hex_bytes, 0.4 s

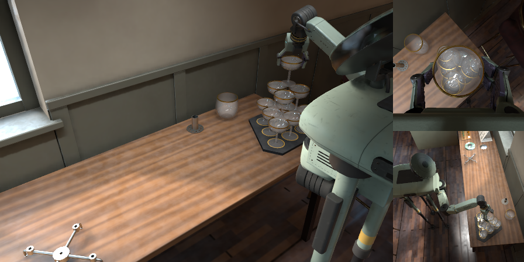R 397 538 1351, 4 89 46, 100 0 -9, 89. Base. Camera 900, -1 55 84, 100 1 0

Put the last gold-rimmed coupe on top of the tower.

7827FE8F7800800800540800800800
